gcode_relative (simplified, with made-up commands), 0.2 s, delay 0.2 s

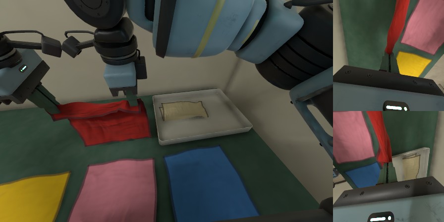R 461 62 250, 14 2 -99, 99 8 14, 2. L 447 257 253, 14 1 -99, -99 -9 -14, 2. Base. Head -5 45. Camera 216 -7 447, 70 -6 -71, -9 -100 0

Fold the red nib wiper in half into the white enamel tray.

T1 G91 G1 X23.9 Y2.1 Z-2.8 A0.6 B-3.6 C0.0 S0.0
T2 G91 G1 X24.1 Y1.8 Z-3.4 A0.4 B-3.5 C0.0 S0.0
